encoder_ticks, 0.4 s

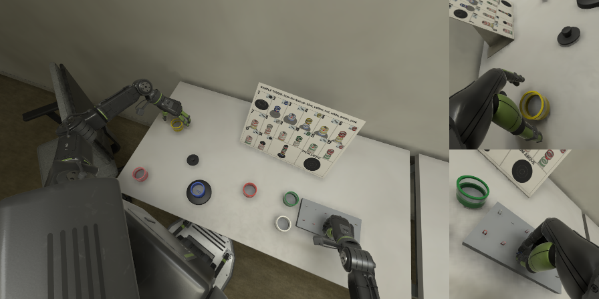R joints 22 76 -46 100 66 -33 11, 446 -402 36, 0 1 -100, 97 25 0, 0, tips 15 37 124, 17 53 126, 7 44 74, -10 40 66, -22 39 60. L joints 33 61 -36 74 102 -69 -72, 468 395 54, 1 0 -100, -41 91 0, 96, tips 15 12 123, 24 -106 124, 6 -106 125, -10 -40 66, -21 -39 60. Torso joints 460. Base. Camera 161 -123 877, 35 26 -90, 59 -81 0
2298,2916,1520,3185,2795,1676,2174,0,15,37,124,17,53,126,7,44,74,-10,40,66,-22,39,60,2426,2737,1635,2890,3203,1263,1228,96,15,12,123,24,-106,124,6,-106,125,-10,-40,66,-21,-39,60,460,0,0,2048

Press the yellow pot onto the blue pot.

2302,2924,1523,3193,2804,1670,2170,0,15,43,123,17,47,124,7,44,74,-10,40,66,-21,39,59,2426,2737,1635,2890,3203,1263,1228,96,15,12,123,24,-106,124,6,-107,125,-10,-40,65,-21,-39,60,460,0,0,2048
